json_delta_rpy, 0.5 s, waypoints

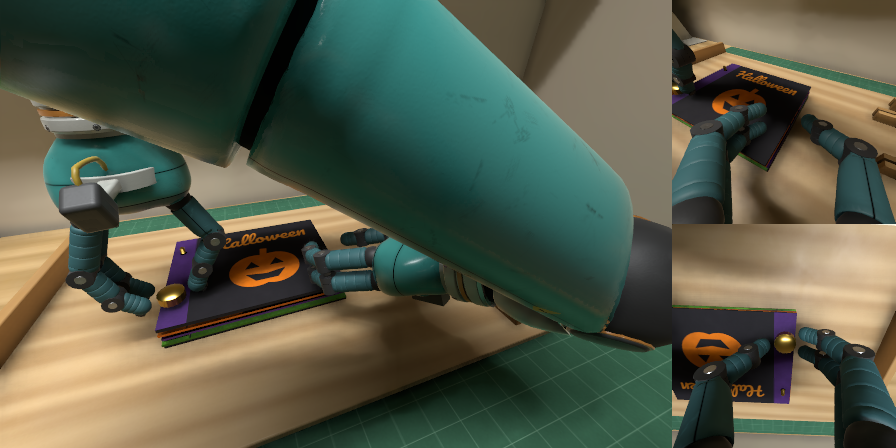R 438 62 59, -1 -1 -100, -12 99 -1, 31, tips 0 -24 145, 12 24 146, -12 23 146. L 450 -114 55, 83 43 -37, 45 -89 -1, 38, tips 0 28 146, 12 -27 147, -12 -27 146. Base. Head -19 30. Camera 193 -29 246, 82 -28 -50, -32 -95 0

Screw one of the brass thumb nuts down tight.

{"right": {"position": {"x": 0.6, "y": 0.4, "z": 1.4}, "rotation": {"roll": 1.0, "pitch": -0.4, "yaw": 61.0}, "index": {"index_x": 0.0, "index_y": -0.2, "index_z": 0.0}, "middle": {"middle_x": 0.0, "middle_y": 0.4, "middle_z": 0.0}}, "left": {"position": {"x": -0.7, "y": 0.1, "z": -4.0}, "rotation": {"roll": -0.5, "pitch": 0.4, "yaw": -0.1}, "grip": 0.31, "thumb": {"thumb_x": 0.0, "thumb_y": -0.3, "thumb_z": 0.2}, "index": {"index_x": 0.0, "index_y": -0.3, "index_z": 0.1}, "middle": {"middle_x": 0.0, "middle_y": 0.0, "middle_z": 1.1}}, "base": {"forward": 0.1, "left": 0.0, "turn_left": 0.0}}
